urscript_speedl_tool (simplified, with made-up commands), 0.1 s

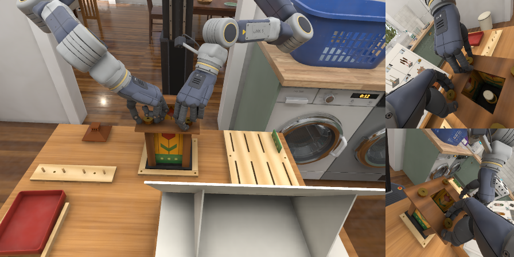R -101 390 469, -1 100 0, 95 1 32, 31, tips 16 24 124, 24 70 125, 6 69 125, -10 41 64, -21 39 57. L 10 390 472, 1 100 0, 52 -1 85, 31, tips 15 -24 124, 24 -69 125, 6 -70 125, -10 -40 64, -21 -39 57. Base. Camera 577, 4 67 74, 100 -6 0

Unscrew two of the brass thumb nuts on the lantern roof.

right: speedl(in_tool([0.000, 0.000, 0.000, 0.04, 0.02, 1.61]), a=5)
right: rq_move(173)
right: set_thumb([0.000, 0.000, 0.000])
right: set_index([0.000, 0.000, 0.000])
right: set_middle([0.000, 0.000, 0.000])
right: set_ring([0.000, 0.000, 0.000])
right: set_little([0.000, 0.000, 0.000])
left: speedl(in_tool([0.003, 0.003, 0.002, 0.02, 0.02, 1.65]), a=5)
left: rq_move(174)
left: set_thumb([0.000, 0.000, 0.000])
left: set_index([0.000, 0.000, 0.000])
left: set_middle([0.000, 0.000, 0.000])
left: set_ring([0.000, 0.000, 0.000])
left: set_little([0.000, 0.000, 0.000])
set_base([0.000, 0.000, 0.00])
